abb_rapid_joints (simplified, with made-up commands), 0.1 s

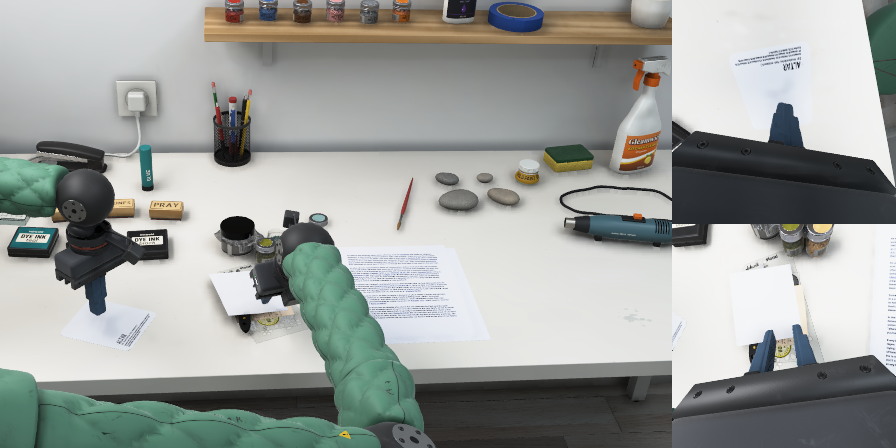R joints 62 30 -77 87 72 -50 -10, 884 11 796, 27 53 -80, 88 -47 -1, 25. L joints 55 49 -73 114 65 -89 -27, 666 207 793, 0 0 -100, -100 -2 0, 0. Torso joints 691. Camera -75 -838 1754, 67 51 -54, 63 -78 5
T_ROB_R: MoveAbsJ [61.6,30.4,-77.0,86.9,71.9,-50.1,-10.0], v10, fine, tool0;
T_ROB_R: g_MoveTo 24.8;
T_ROB_L: MoveAbsJ [54.8,49.1,-73.1,113.9,64.6,-89.0,-27.4], v10, fine, tool0;
T_ROB_L: g_MoveTo 0.0;
Set_torso [690.9];

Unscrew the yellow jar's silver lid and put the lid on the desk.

T_ROB_R: MoveAbsJ [60.5,32.4,-73.4,86.8,80.4,-48.0,-19.9], v200, fine, tool0;
T_ROB_R: g_MoveTo 63.8;
T_ROB_L: MoveAbsJ [57.3,47.4,-71.5,112.1,67.1,-91.7,-27.2], v300, fine, tool0;
T_ROB_L: g_MoveTo 40.0;
